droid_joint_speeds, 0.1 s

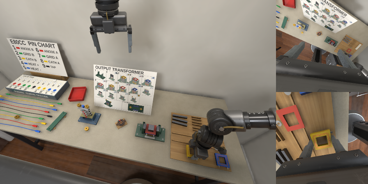R joints 77 32 -121 114 -59 -25 78, 381 -235 38, 0 0 -100, -100 0 0, 59. L joints 137 17 -125 90 -72 45 170, 539 193 500, 0 0 -100, 24 -97 0, 110. Torso joints 845. Base. Camera 127 14 739, 65 14 -74, 20 -98 0

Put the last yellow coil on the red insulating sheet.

[0.29, -0.50, 0.27, 0.07, -0.40, 0.36, 0.65, 0.57, 0.00, -0.01, 0.00, -0.01, 0.00, 0.00, 0.00, 0.00, 0.000, 0.000, 0.000, 0.00]
